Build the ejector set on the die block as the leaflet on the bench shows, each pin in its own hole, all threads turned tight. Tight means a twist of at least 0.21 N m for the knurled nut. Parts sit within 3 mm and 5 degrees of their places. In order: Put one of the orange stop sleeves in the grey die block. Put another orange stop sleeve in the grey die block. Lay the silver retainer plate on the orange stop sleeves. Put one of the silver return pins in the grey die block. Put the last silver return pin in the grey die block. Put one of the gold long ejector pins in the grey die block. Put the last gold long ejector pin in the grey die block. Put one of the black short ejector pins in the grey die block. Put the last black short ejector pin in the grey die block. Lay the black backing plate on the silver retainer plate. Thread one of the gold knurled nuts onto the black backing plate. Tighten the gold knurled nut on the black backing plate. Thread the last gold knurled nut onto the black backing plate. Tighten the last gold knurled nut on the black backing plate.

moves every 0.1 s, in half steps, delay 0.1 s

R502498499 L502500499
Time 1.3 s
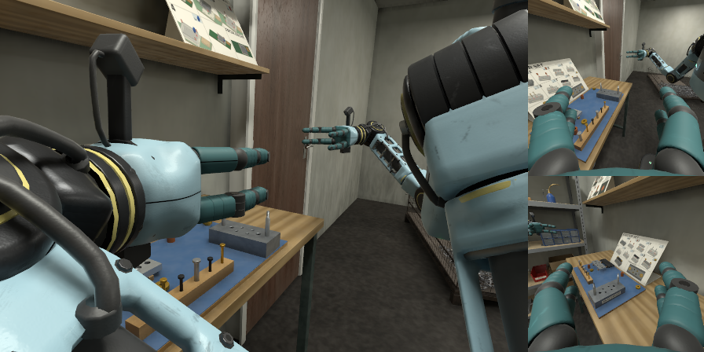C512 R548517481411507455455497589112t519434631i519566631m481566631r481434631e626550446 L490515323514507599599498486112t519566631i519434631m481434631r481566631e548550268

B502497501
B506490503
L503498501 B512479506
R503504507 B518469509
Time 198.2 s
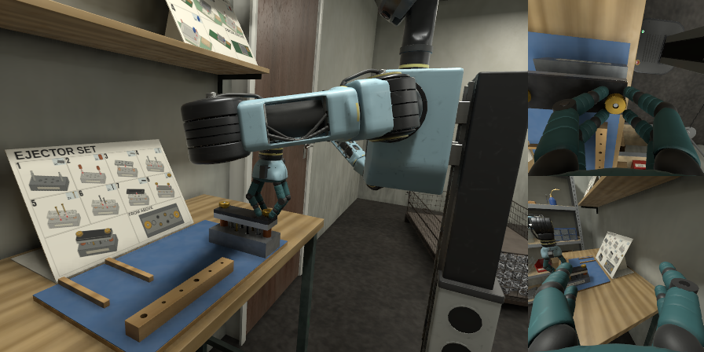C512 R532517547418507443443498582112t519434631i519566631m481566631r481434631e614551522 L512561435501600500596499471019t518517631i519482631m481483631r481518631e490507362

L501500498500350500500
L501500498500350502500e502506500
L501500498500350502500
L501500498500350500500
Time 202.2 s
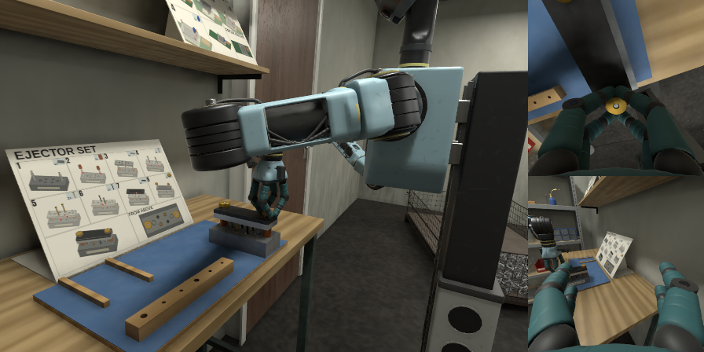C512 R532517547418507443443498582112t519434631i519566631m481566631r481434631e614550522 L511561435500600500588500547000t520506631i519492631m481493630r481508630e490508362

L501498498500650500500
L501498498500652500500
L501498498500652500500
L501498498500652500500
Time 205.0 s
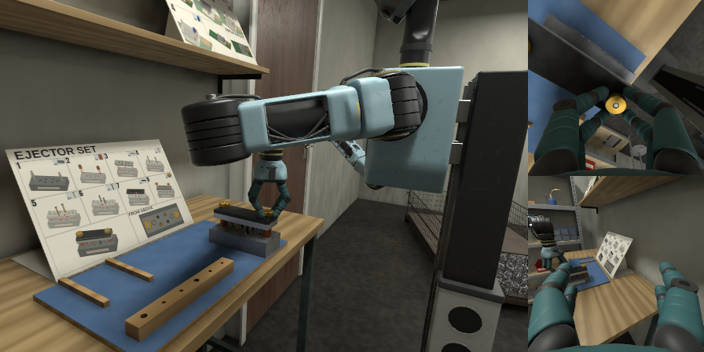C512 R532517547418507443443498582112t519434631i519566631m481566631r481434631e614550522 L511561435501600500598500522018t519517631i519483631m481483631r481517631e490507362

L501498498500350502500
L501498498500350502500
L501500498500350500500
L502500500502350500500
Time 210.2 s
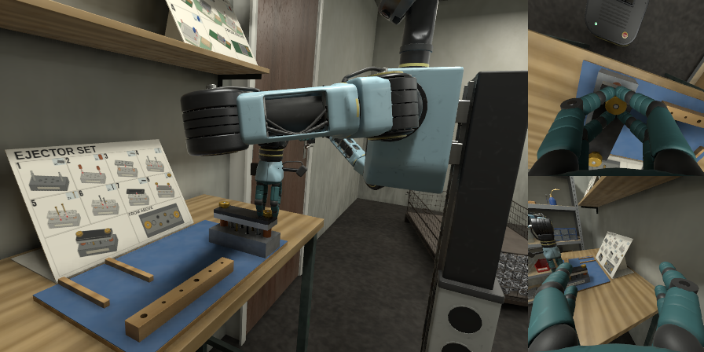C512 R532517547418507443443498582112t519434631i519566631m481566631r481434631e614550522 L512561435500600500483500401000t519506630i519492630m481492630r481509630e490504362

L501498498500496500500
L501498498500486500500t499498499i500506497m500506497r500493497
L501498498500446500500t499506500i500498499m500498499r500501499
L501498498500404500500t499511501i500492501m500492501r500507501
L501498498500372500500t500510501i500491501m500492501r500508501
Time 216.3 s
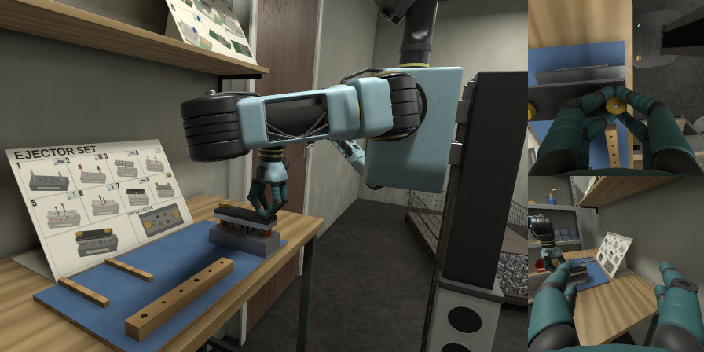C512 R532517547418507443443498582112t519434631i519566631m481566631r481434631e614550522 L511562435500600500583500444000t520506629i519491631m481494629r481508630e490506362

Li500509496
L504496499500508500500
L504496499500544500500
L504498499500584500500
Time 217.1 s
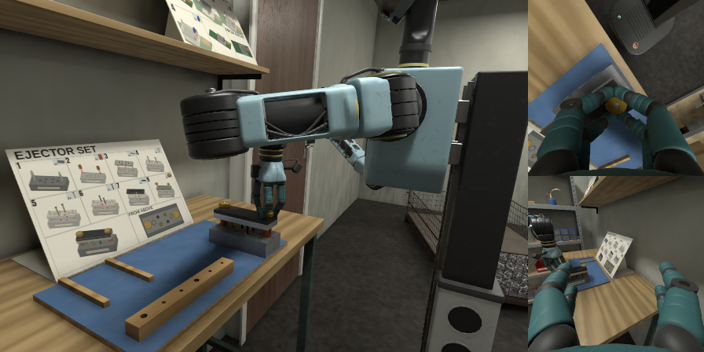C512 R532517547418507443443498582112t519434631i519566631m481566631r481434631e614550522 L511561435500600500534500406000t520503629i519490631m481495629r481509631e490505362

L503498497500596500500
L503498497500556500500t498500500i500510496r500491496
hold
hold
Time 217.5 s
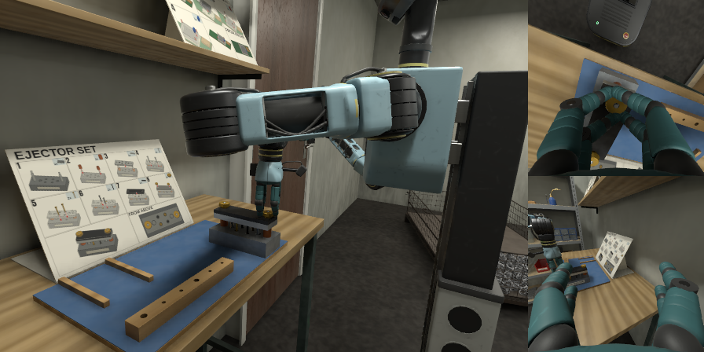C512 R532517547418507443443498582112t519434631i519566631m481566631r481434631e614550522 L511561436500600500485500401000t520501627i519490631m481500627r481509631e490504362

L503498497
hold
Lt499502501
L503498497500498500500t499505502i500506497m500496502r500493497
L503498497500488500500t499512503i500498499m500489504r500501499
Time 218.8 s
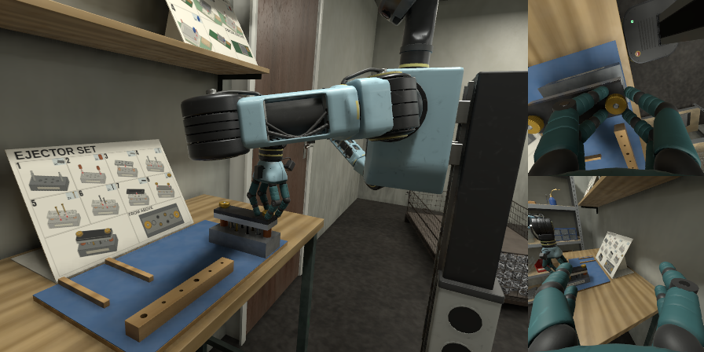C512 R532517547418507443443498582112t519434631i519566631m481566631r481434631e614550522 L511561435500600499578499438019t519518631i519483631m481481631r481517631e490506362

L501498498500358500500t500495500i500505500m500506500
L501500498500366500500t500495500i500505500m500506500r500494500
L501500498500402500500t500495500i500505500m500506500r500494500
Lt500495500i500505500m500506500r500494500
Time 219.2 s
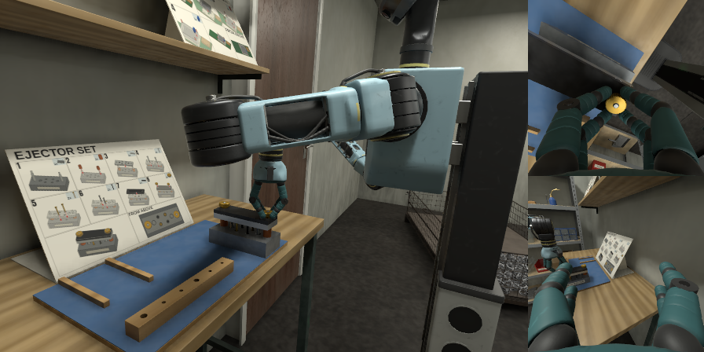C512 R532517547418507443443497582112t519434631i519566631m481566631r481434631e614550522 L512561435501600500599499515008t519512631i519488631m481488632r481510631e490508362

Lt500499500i500501500m500503500r500494500
L501500498500492500500t500497498i500504498m500505497r500496498
Lt500494497i500509496m500510495r500493496
Lm500509496
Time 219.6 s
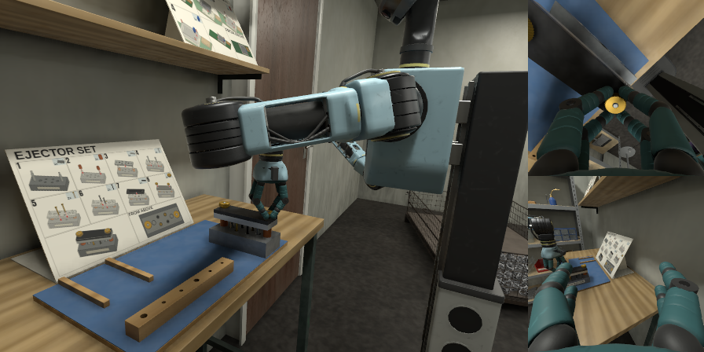C512 R533517547418507443443497582112t519434631i519566631m481566631r481434631e614550522 L512561435500600500597500525006t519511631i519489631m481490631r481507632e490508362

Lr500493496
Lm500507497
L502498500500506502500
L502498500500534502500t499495498i500509496m500508496r500492496
L501498498500568500500
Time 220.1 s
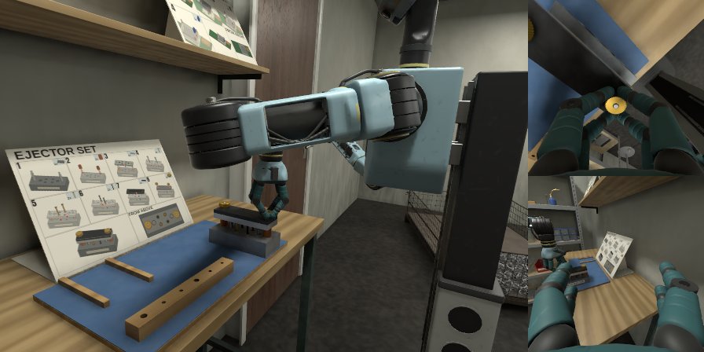C512 R532517547418507443443498582112t519434631i519566631m481566631r481434631e614550522 L512561435500600500597500524003t519509630i519490631m481492630r481507630e490508362

L501498498500594500500r500491496e498488500
L500498498500608500500
L502498500500612500500
L502498500500608500500
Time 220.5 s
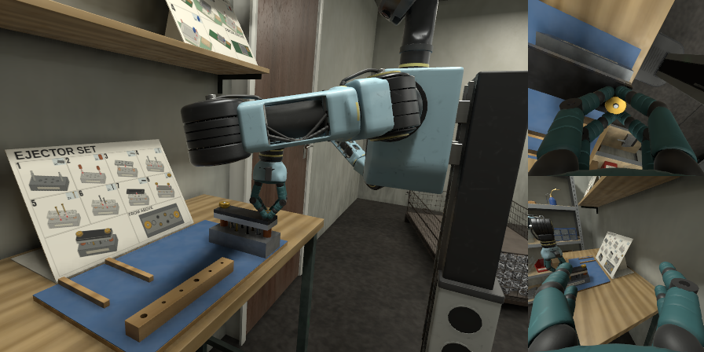C512 R532517547418507443443497582112t519434631i519566631m481566631r481434631e614550522 L511562435500600500598500482000t520506629i519490631m481495629r481508631e490507362

L504498499500580500500
L504496499
hold
hold
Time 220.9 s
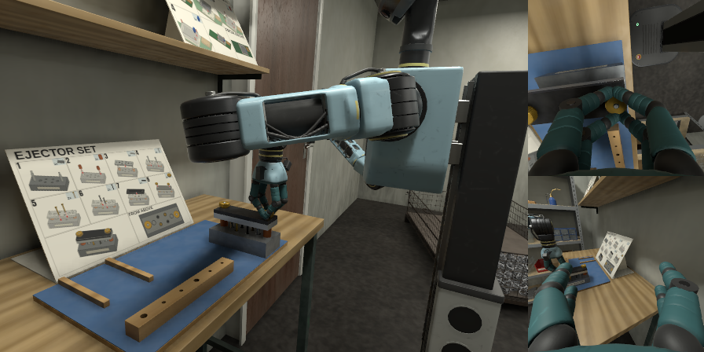C512 R532517547418507443443498582112t519434631i519566631m481566631r481434631e614550522 L511562435500600500579500439000t520502628i519490630m481500627r481508631e490506362

hold
hold
L504498501500540500500
L504498501500572500500
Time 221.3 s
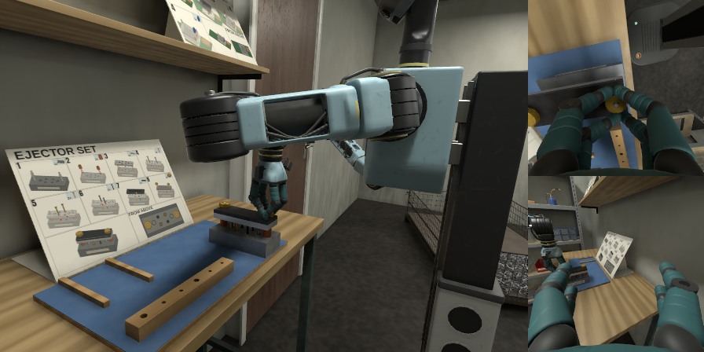C512 R532517547418507443443497582112t519434631i519566631m481566631r481434631e614550522 L511561435500600500577500436000t521504628i519489631m481501626r481510632e490506362

L504498501500572500500
Lt497498500i500513495m500498502r500486495
hold
hold
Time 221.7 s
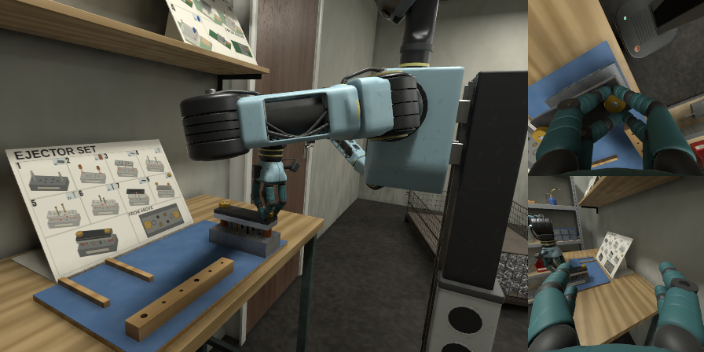C512 R532517546418507443443497582112t519434631i519566631m481566631r481434631e614550522 L511561435500600500554500416001t521503628i519486632m481503625r481512632e490505362

hold
hold
L502500500500500500500
hold
hold
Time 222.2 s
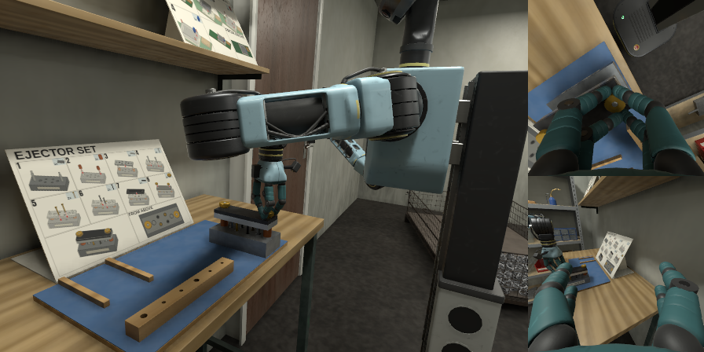C512 R532517547418507443443497582112t519434631i519566631m481566631r481434631e614550522 L511561435500600500552500414000t521503629i519486632m481504625r481512633e490505362

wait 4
Lm500496502r500486495
Lt498500499r500486494
L502500500500492500500t498502500i500512495m500493502r500489495
L502498501500478500500t498505501i500508497m500489504r500494497
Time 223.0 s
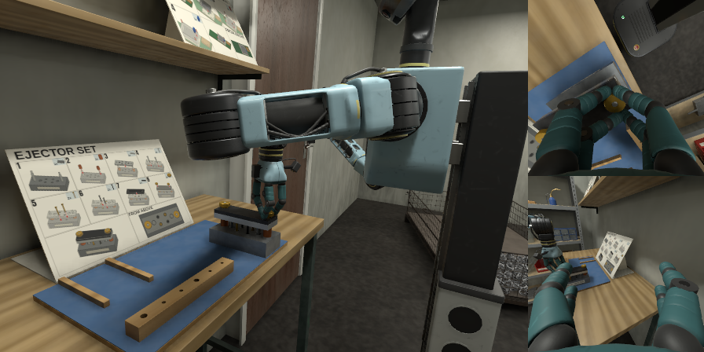C512 R532517547418507443443497582112t519434631i519566631m481566631r481434631e614550522 L511561435500600499552500415001t521503629i519486632m481503625r481512633e490505362

L502496501500468500500t498515502i500496499m500477505r500508499
L502492501502466500500t498516502i500494499m500475505r500511499
L502486501502474500500t498516502i500493499m500471506
L502482501500484500500t499507501m500474506r500505500
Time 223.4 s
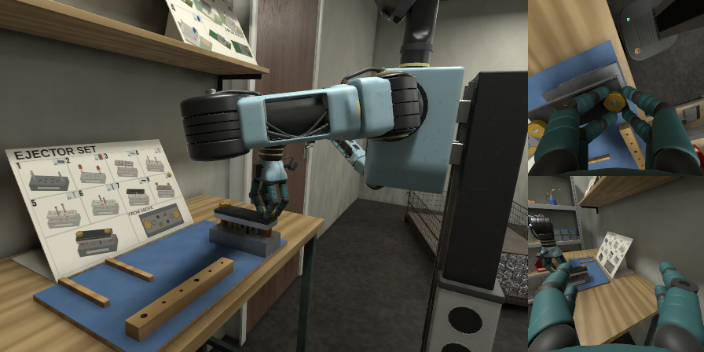C512 R532517547418507443443497582112t519434631i519566631m481566631r481434631e614550522 L512560435500600500566500425021t519519631i519481631m481484629r481520632e490505362

L500470498500490500500t499502500i500498500m500492502
L496456491500494502500t500501500i500497500r500503500
L485446481503490503500t500509500i500490501m500495500r500510500
L472444470506482507500i500490500
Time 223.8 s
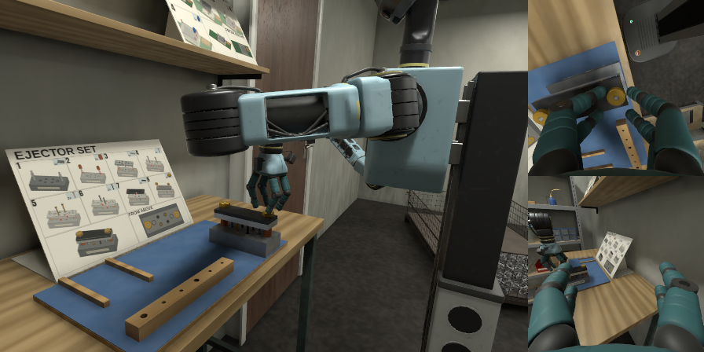C512 R532517547418507443443498582112t519434631i519566631m481566631r481434631e614550522 L511554435500600500570501429031t519524631i519477631m481474631r481525632e490503361

L454446458509474510500
L443452446509466512500m500498500
L433456438510462514500i500499500r500500499
L430458435512460514500
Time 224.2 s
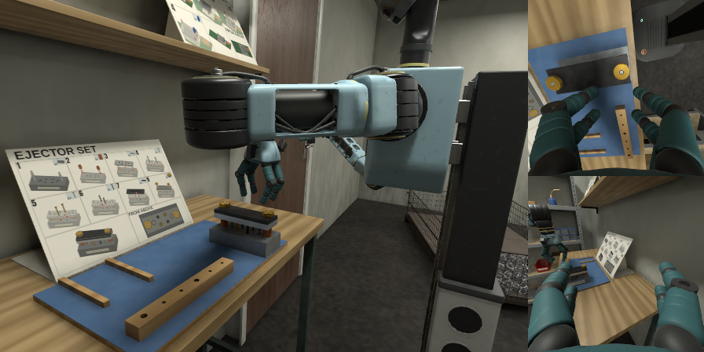C512 R532517547418507443443498582112t519434631i519566631m481566631r481434631e614550522 L504547429494600504579507439044t519530631i519470631m481469631r481531632e492500353

L428458433512458516500
L428458433512458516500
L428458433510458516500
L428458433510458516500
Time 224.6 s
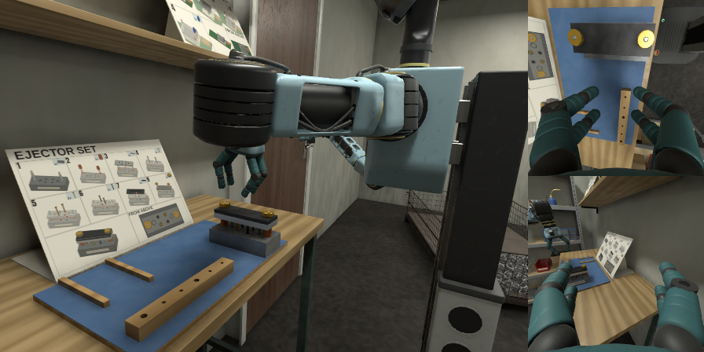C512 R532517547418507443443497582112t519434631i519566631m481566631r481434631e614550522 L490540417484598509591518462045t519530631i519469631m481469631r481530631e501496336

L431460437510458516500
L438464441512462514500
L449470453509468512500
L464478464506478509500
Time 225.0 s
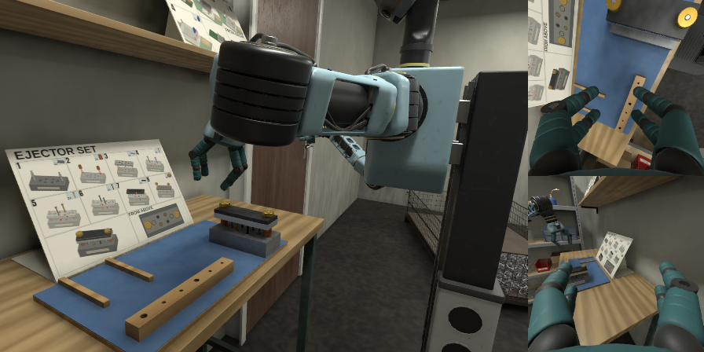C512 R532517547418507443443497582112t519434631i519566631m481566631r481434631e614550522 L480534409475596511595526482045t519530631i519469631m481469631r481530631e506495330

L478486477503486505500
hold
hold
hold
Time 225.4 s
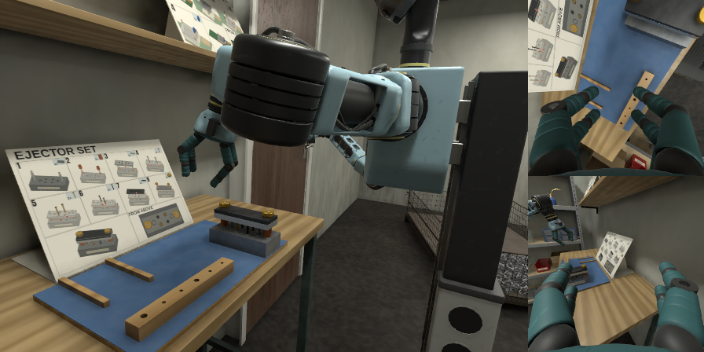C512 R532517547418507443443497582112t519434631i519566631m481566631r481434631e614550522 L476532405472595511595529490045t519530631i519469631m481469631r481530631e509494326

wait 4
L502500501
hold
hold
hold
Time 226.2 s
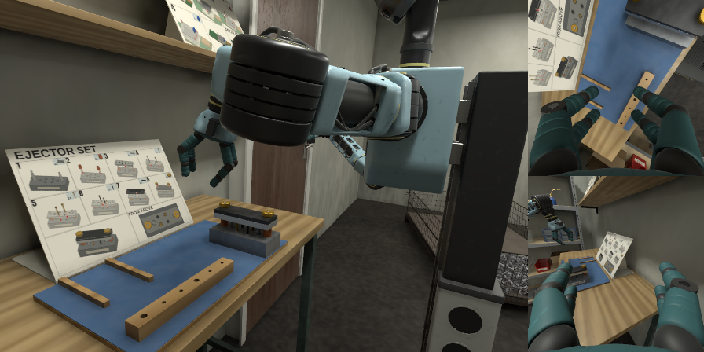C512 R532517547418507443443497582112t519434631i519566631m481566631r481434631e614550522 L476532406472595511595529490045t519530631i519469631m481469631r481530631e509494327

hold
hold
hold
hold
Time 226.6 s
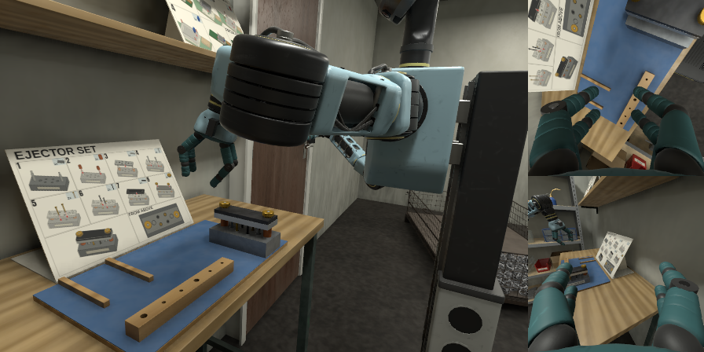C512 R532517547418507443443497582112t519434631i519566631m481566631r481434631e614550522 L476532406472595511595529490045t519530631i519469631m481469631r481530631e509494327

hold
hold
hold
hold
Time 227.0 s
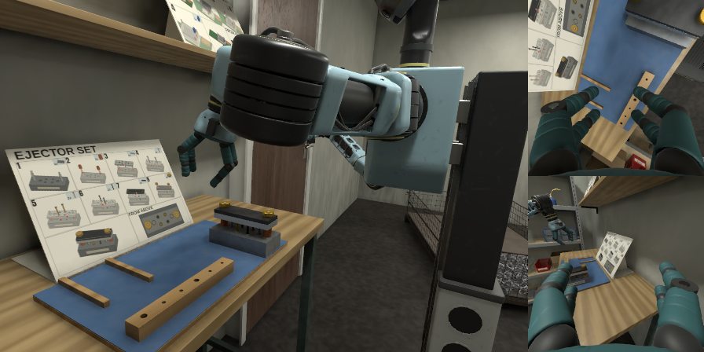C512 R532517547418507443443497582112t519434631i519566631m481566631r481434631e614550522 L476532406472595511595529490045t519530631i519469631m481469631r481530631e509494327

done
